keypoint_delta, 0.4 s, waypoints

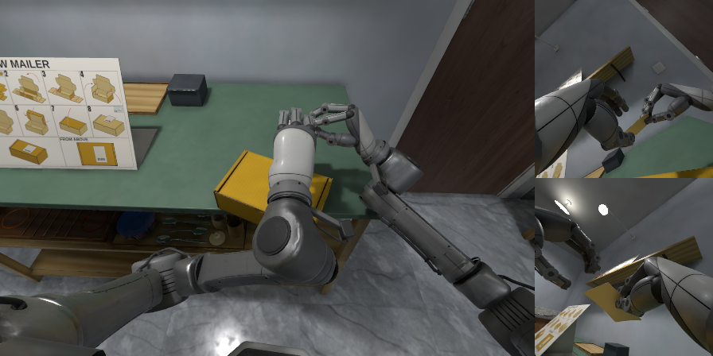R 96 357 463, -94 15 30, -6 -96 28, 0, tips 17 43 134, 26 54 136, 7 54 135, -11 53 132. L 60 332 377, 6 55 84, -4 84 -55, 42, tips 14 -22 134, 25 -80 135, 6 -80 135, -12 -81 131. Base. Camera 561, 0 76 65, 100 0 0

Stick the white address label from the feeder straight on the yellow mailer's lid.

R500500500t503526489i495484493m499494496r500496498 L512511523499488506483516490t501491500i500508500m500508500r500510500 B500500500
